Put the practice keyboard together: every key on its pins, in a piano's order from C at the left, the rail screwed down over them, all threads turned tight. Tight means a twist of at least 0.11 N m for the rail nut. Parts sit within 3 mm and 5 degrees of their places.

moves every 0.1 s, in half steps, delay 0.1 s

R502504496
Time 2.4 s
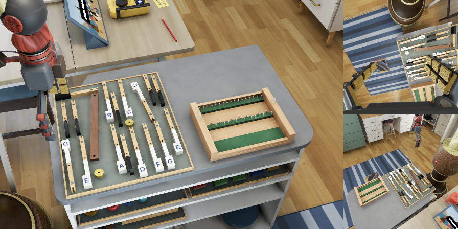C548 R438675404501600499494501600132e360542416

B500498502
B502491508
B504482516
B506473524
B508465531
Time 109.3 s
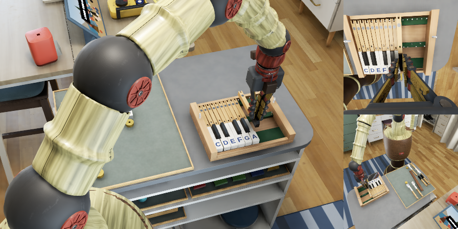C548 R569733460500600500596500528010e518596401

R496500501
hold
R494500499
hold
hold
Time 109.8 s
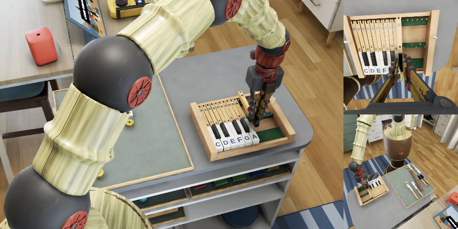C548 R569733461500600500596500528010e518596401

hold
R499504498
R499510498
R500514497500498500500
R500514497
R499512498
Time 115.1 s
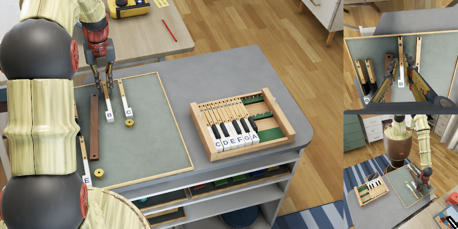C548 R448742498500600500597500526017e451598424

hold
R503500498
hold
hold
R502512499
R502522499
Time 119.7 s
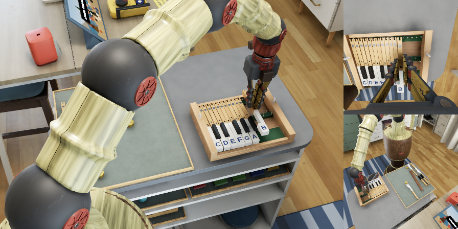C548 R569736474500600499596500528012e517604407

hold
R498500497
hold
hold
R496500498
R494500499
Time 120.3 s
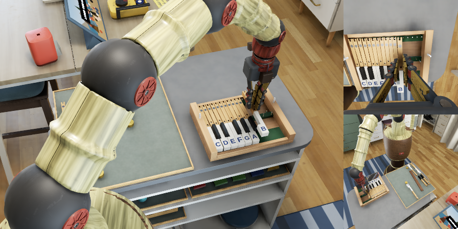C548 R569736474500600500596500527012e517604407

R494498499
hold
hold
hold
R498504497500498500500
R498508497500496500500
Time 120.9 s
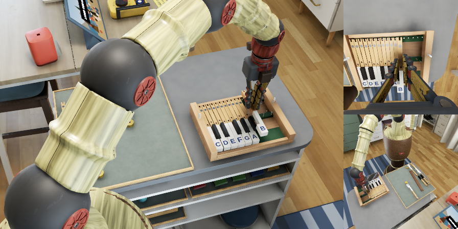C548 R569736474500600500596500528012e517604407

R498512497
R499512498
R499512498
R499512498
R498510497
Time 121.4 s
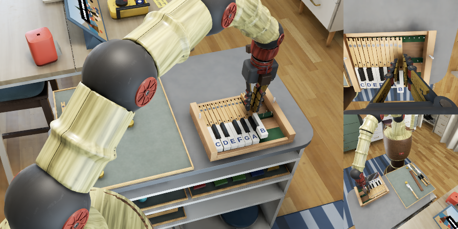C548 R569739474500600500596500529012e517606408

R498510497500502500500
R498510497
R499514498500500500510
R499510498502500499505
hold
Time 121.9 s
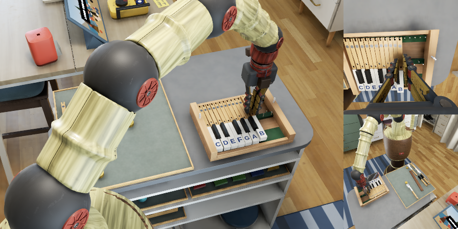C548 R569742474500600500596500529012e518608408

hold
hold
hold
hold
hold
R497480500
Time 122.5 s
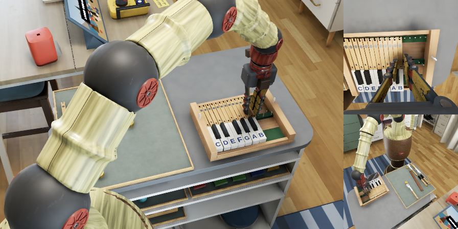C548 R568742473500600500596500528017e518608408

R493460500
R469440505500500500500
R437438511
R404458524
R380486529500502500500
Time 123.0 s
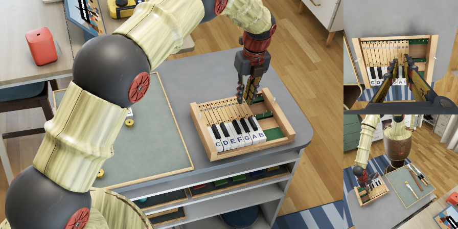C548 R553729477501600500596499528017e509596408

R372502530
R373500532498502501500
R374500531
R373500529
R372500530501502502500
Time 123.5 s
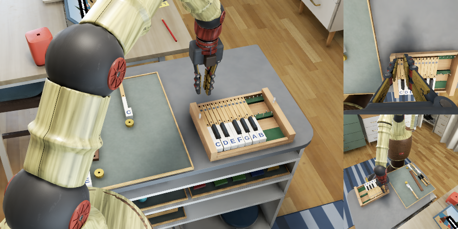C548 R523730486501600500596499527017e491591414

R373498532
R372500530
R372502530
R374502531500502503500
R374500531
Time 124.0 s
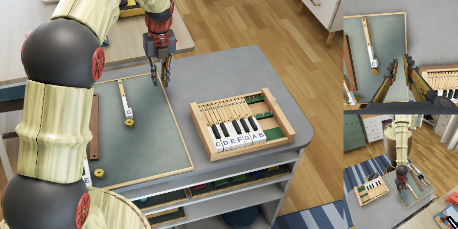C548 R485729496500600500597500525017e473590418

R377502531501502502500
R385508528
R413530520
R446552514
R478560503
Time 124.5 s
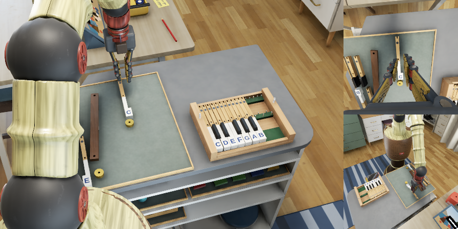C548 R461737502501600500597500525017e459596424

R496548501
R503526498
R503508498
R503500498500500500500
hold
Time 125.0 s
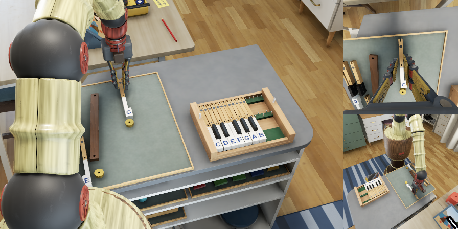C548 R461742502500600500597500525017e458601426

hold
hold
hold
R503500498
hold
R503500498
